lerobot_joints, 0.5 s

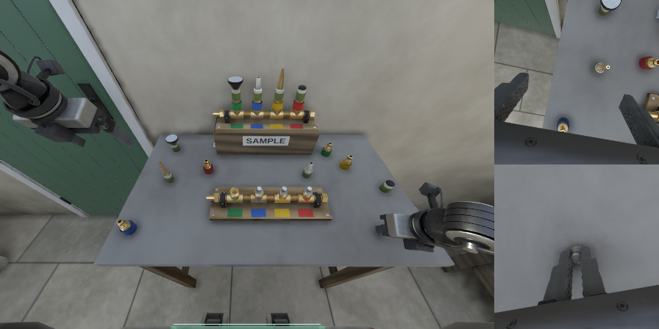R joints 36 96 -78 132 -138 48 67, 289 -375 24, 31 -5 -95, -16 -99 0, 12. L joints 43 69 -26 119 -107 98 37, 426 340 223, 34 0 -94, -1 -100 0, 110. Torso joints 474. Base. Head 0 49. Camera 118 0 494, 66 0 -75, 0 -100 0
{"right_j1.pos": 35.7, "right_j2.pos": 95.6, "right_j3.pos": -77.9, "right_j4.pos": 132.2, "right_j5.pos": -137.8, "right_j6.pos": 48.0, "right_j7.pos": 67.2, "right_grip.pos": 11, "left_j1.pos": 42.7, "left_j2.pos": 69.3, "left_j3.pos": -26.0, "left_j4.pos": 119.5, "left_j5.pos": -107.5, "left_j6.pos": 97.5, "left_j7.pos": 36.6, "left_grip.pos": 100, "t1.pos": 474.3, "forward.pos": 0.0, "left.pos": 0.0, "turn_left.pos": 0.0, "pan.pos": 0.0, "tilt.pos": 49.0}

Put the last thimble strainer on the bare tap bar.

{"right_j1.pos": 37.8, "right_j2.pos": 96.1, "right_j3.pos": -74.8, "right_j4.pos": 136.2, "right_j5.pos": -134.0, "right_j6.pos": 52.9, "right_j7.pos": 66.4, "right_grip.pos": 9, "left_j1.pos": 42.6, "left_j2.pos": 69.3, "left_j3.pos": -26.0, "left_j4.pos": 119.5, "left_j5.pos": -107.5, "left_j6.pos": 97.5, "left_j7.pos": 36.6, "left_grip.pos": 100, "t1.pos": 474.3, "forward.pos": 0.0, "left.pos": 0.0, "turn_left.pos": 0.0, "pan.pos": -0.1, "tilt.pos": 48.9}
